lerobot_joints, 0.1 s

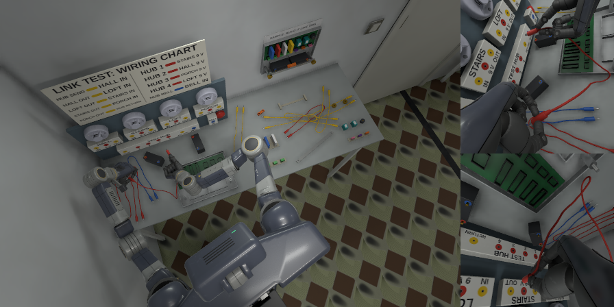R joints 19 79 -109 92 18 -61 -57, 611 -30 207, 99 -13 -2, 3 42 -91, 0, tips 15 37 124, 16 54 126, 6 45 64, -10 42 57, -21 41 52. L joints 13 64 -22 45 44 -93 -57, 637 177 192, -9 16 -98, -42 89 18, 1, tips 18 -35 106, 20 -56 107, 7 -45 62, -10 -43 56, -22 -42 51. Torso joints 691. Base. Camera 50 -22 1474, 31 -18 -93, -57 -82 -3
{"right_j1.pos": 18.7, "right_j2.pos": 79.0, "right_j3.pos": -108.5, "right_j4.pos": 91.9, "right_j5.pos": 17.5, "right_j6.pos": -60.7, "right_j7.pos": -56.8, "right_grip.pos": 0, "right_thumb_x.pos": 15.0, "right_thumb_y.pos": 37.0, "right_thumb_z.pos": 124.4, "right_index_x.pos": 16.2, "right_index_y.pos": 53.7, "right_index_z.pos": 125.9, "right_middle_x.pos": 6.2, "right_middle_y.pos": 44.8, "right_middle_z.pos": 63.9, "right_ring_x.pos": -9.6, "right_ring_y.pos": 42.2, "right_ring_z.pos": 57.5, "right_little_x.pos": -21.5, "right_little_y.pos": 40.9, "right_little_z.pos": 52.1, "left_j1.pos": 12.8, "left_j2.pos": 64.4, "left_j3.pos": -22.2, "left_j4.pos": 45.1, "left_j5.pos": 44.4, "left_j6.pos": -93.1, "left_j7.pos": -57.2, "left_grip.pos": 1, "left_thumb_x.pos": 18.1, "left_thumb_y.pos": -34.7, "left_thumb_z.pos": 106.3, "left_index_x.pos": 19.8, "left_index_y.pos": -56.2, "left_index_z.pos": 107.2, "left_middle_x.pos": 6.6, "left_middle_y.pos": -45.4, "left_middle_z.pos": 62.5, "left_ring_x.pos": -9.6, "left_ring_y.pos": -42.8, "left_ring_z.pos": 55.8, "left_little_x.pos": -21.8, "left_little_y.pos": -41.9, "left_little_z.pos": 50.9, "t1.pos": 690.9, "forward.pos": 0.0, "left.pos": 0.0, "turn_left.pos": 0.0}

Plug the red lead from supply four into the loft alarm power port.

{"right_j1.pos": 14.5, "right_j2.pos": 73.2, "right_j3.pos": -108.5, "right_j4.pos": 81.7, "right_j5.pos": 14.2, "right_j6.pos": -61.0, "right_j7.pos": -49.8, "right_grip.pos": 0, "right_thumb_x.pos": 15.7, "right_thumb_y.pos": 44.3, "right_thumb_z.pos": 122.1, "right_index_x.pos": 17.2, "right_index_y.pos": 44.9, "right_index_z.pos": 122.9, "right_middle_x.pos": 6.1, "right_middle_y.pos": 45.0, "right_middle_z.pos": 64.4, "right_ring_x.pos": -9.7, "right_ring_y.pos": 42.3, "right_ring_z.pos": 57.3, "right_little_x.pos": -21.2, "right_little_y.pos": 40.9, "right_little_z.pos": 52.0, "left_j1.pos": 12.1, "left_j2.pos": 63.7, "left_j3.pos": -22.4, "left_j4.pos": 40.9, "left_j5.pos": 44.1, "left_j6.pos": -88.7, "left_j7.pos": -59.9, "left_grip.pos": 0, "left_thumb_x.pos": 18.6, "left_thumb_y.pos": -45.2, "left_thumb_z.pos": 101.3, "left_index_x.pos": 20.6, "left_index_y.pos": -46.3, "left_index_z.pos": 101.3, "left_middle_x.pos": 6.6, "left_middle_y.pos": -44.7, "left_middle_z.pos": 62.7, "left_ring_x.pos": -9.7, "left_ring_y.pos": -43.0, "left_ring_z.pos": 55.7, "left_little_x.pos": -21.5, "left_little_y.pos": -41.9, "left_little_z.pos": 50.9, "t1.pos": 691.3, "forward.pos": 0.0, "left.pos": 0.0, "turn_left.pos": 0.0}
